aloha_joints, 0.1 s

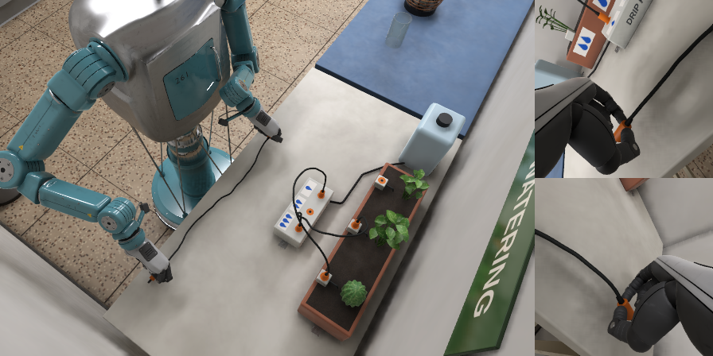R joints -22 58 11 120 26 -56 22, 389 -466 866, 4 -29 -96, 100 4 3, 2, tips 18 34 106, 18 58 108, 6 43 67. L joints 14 7 -53 123 -32 -110 38, 352 93 867, -2 29 -96, -100 -8 -1, 2, tips 18 -34 106, 19 -58 108, 7 -44 66. Torso joints 334. Base. Camera 773 -510 1914, -28 39 -88, 79 61 2
[0.236, 0.123, -0.921, 2.147, -0.551, -1.918, 0.656, 0.02, 0.018, -0.034, 0.106, 0.019, -0.058, 0.108, 0.007, -0.044, 0.066, -0.390, 1.011, 0.194, 2.095, 0.455, -0.980, 0.380, 0.02, 0.018, 0.034, 0.106, 0.018, 0.058, 0.108, 0.006, 0.043, 0.067, 0.334, 0.000, 0.000, 0.000]

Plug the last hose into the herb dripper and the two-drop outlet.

[0.246, 0.128, -0.810, 2.200, -0.450, -1.862, 0.679, 0.00, 0.019, -0.042, 0.102, 0.021, -0.048, 0.102, 0.007, -0.044, 0.064, -0.324, 0.959, 0.199, 2.118, 0.496, -1.008, 0.456, 0.00, 0.019, 0.040, 0.102, 0.020, 0.050, 0.103, 0.006, 0.043, 0.064, 0.334, 0.000, 0.000, 0.000]
